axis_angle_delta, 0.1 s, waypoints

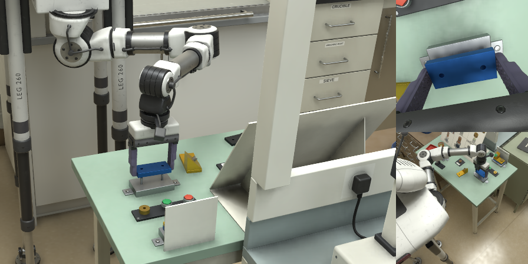R 690 101 61, 3 -3 -100, 9 -100 3, 86. Camera 1990 -285 908, -82 31 -48, 33 94 5

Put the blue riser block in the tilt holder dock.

position: -0.1 0.0 -1.6; rotation: 0.78 0.62 -0.01 0.7; gripper: 7.7
